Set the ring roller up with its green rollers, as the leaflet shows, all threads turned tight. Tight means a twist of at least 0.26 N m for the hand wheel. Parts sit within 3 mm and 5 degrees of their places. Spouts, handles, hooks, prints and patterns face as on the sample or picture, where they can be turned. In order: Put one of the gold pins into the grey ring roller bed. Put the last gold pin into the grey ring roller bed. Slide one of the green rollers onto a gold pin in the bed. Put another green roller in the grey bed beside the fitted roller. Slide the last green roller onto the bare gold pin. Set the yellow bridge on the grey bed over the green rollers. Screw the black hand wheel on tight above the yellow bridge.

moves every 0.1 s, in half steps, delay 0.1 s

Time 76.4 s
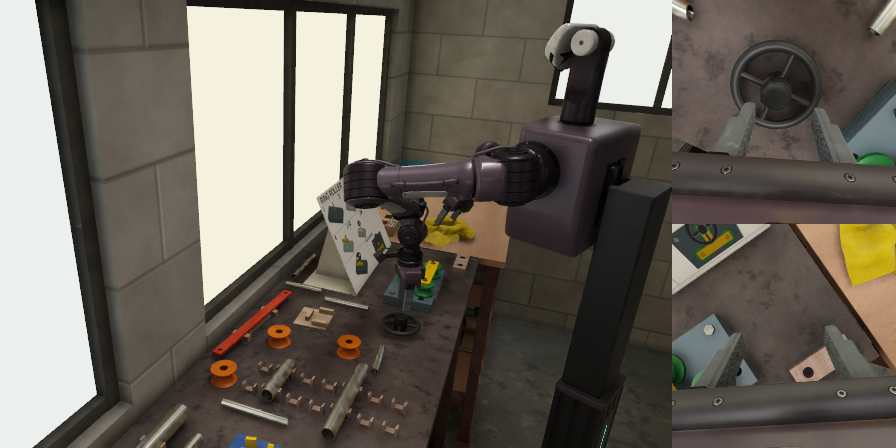C522 R602664670470588536577501564076e699600649 L555690567499600500486500599053e521585512

L500504497
hold
hold
L500510497
L499520496
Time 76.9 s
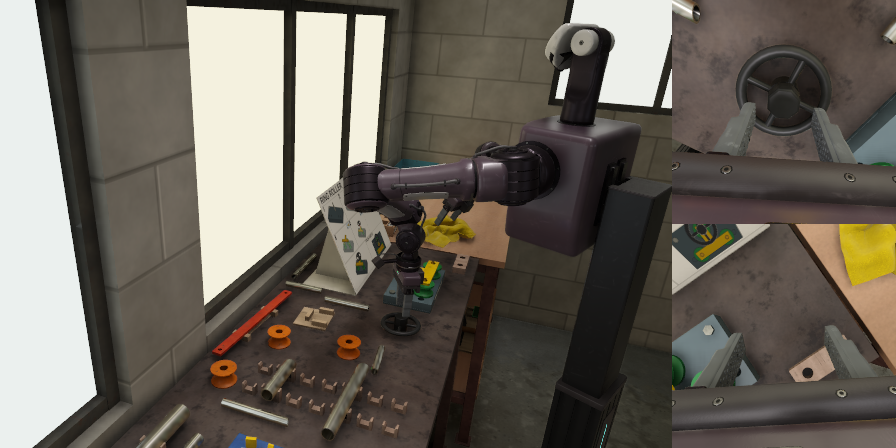C522 R603664671470588536577501564076e699600649 L555691566499600500485500599053e521586512

L498530497
L499532498
L502530499
L502522499
L500512497
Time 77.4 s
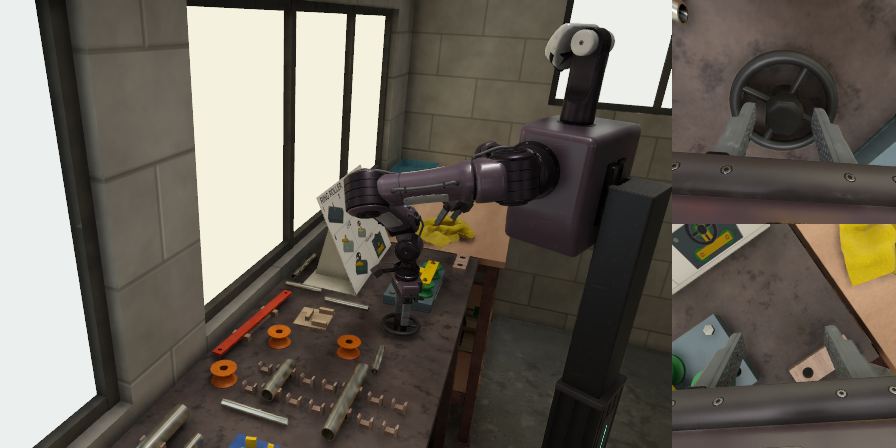C522 R603664671470588536577501564076e699600649 L555699566499600500485500599053e522590513

hold
hold
hold
L502498499500500500460
L502498499500500500460
